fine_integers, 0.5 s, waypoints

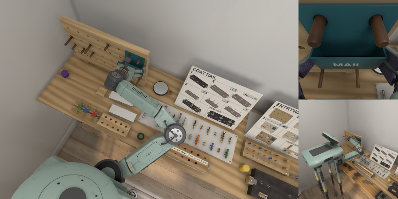R 783 165 253, 81 1 -59, 1 -100 -1, 115. Base. Camera 278 -110 1100, 39 11 -92, 43 -90 7
78263,16481,25297,-27884,-96,-14228,11541,0,0,0

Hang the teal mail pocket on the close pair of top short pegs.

78302,16459,25217,-27871,-95,-14243,12000,2,-1,0
